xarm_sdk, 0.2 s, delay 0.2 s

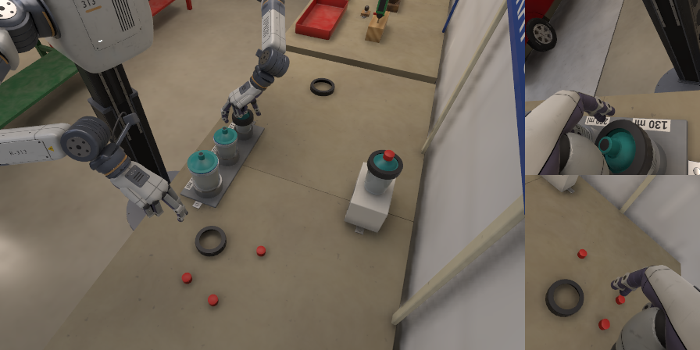R 581 -251 1092, 0 0 -100, 96 29 0, 96, tips 15 -10 124, 24 104 125, 6 105 126, -9 40 66, -21 39 59. L 429 186 996, 0 1 -100, 59 81 1, 96, tips 15 10 124, 24 -102 125, 6 -102 125, -10 -41 61, -22 -40 56. Base. Camera 1038 -412 1731, -41 47 -78, 76 65 -1
right.set_servo_cartesian([580.7, -250.6, 1091.9, -179.9, 0.0, 107.1])
right.set_gripper_position(850)
right.move_thumb(15.3, -10.5, 123.6)
right.move_index(23.6, 104.4, 124.8)
right.move_middle(6.0, 104.7, 125.7)
right.move_ring(-9.5, 40.2, 66.2)
right.move_little(-21.4, 39.3, 59.2)
left.set_servo_cartesian([428.8, 185.6, 996.4, 179.6, -0.3, 143.8])
left.set_gripper_position(850)
left.move_thumb(15.1, 10.0, 123.7)
left.move_index(24.0, -102.1, 125.3)
left.move_middle(6.5, -102.4, 125.3)
left.move_ring(-9.7, -40.8, 61.4)
left.move_little(-21.5, -39.9, 56.0)
base.move(0.0, 0.0, 0.0)

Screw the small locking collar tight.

right.set_servo_cartesian([580.4, -250.1, 1092.6, -179.9, 0.0, 107.1])
right.move_thumb(15.3, -10.9, 123.8)
right.move_index(23.3, 105.1, 124.8)
right.move_middle(6.0, 104.9, 125.7)
right.move_ring(-9.5, 40.1, 65.8)
right.move_little(-21.2, 39.3, 59.1)
left.set_servo_cartesian([430.1, 186.3, 996.6, 179.9, 0.1, 187.4])
left.set_gripper_position(841)
left.move_thumb(15.4, 8.3, 124.6)
left.move_index(24.0, -102.0, 125.3)
left.move_middle(6.5, -102.1, 125.3)
left.move_ring(-9.7, -40.8, 63.4)
left.move_little(-21.7, -39.5, 59.0)
base.move(0.0, 0.1, 0.0)
